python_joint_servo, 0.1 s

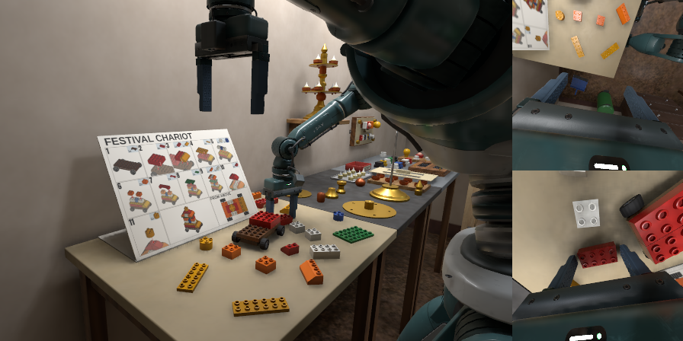R joints 86 27 -121 87 -92 57 -106, 469 -139 20, 0 0 -100, 22 98 0, 78. L joints 118 63 -92 128 -66 100 -24, 324 233 344, 0 0 -100, -100 1 0, 103. Torso joints 425. Base. Camera -24 586 346, 62 -76 -21, -77 -64 3
right.servo_j([1.506, 0.466, -2.111, 1.518, -1.599, 0.997, -1.845])
right.gripper.move(0.078)
left.servo_j([2.054, 1.100, -1.606, 2.234, -1.154, 1.741, -0.413])
left.gripper.move(0.103)
torso.move(0.425)
base.move(0.000, 0.000, 0.000)

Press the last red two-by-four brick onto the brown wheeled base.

right.servo_j([1.503, 0.465, -2.113, 1.517, -1.603, 0.993, -1.843])
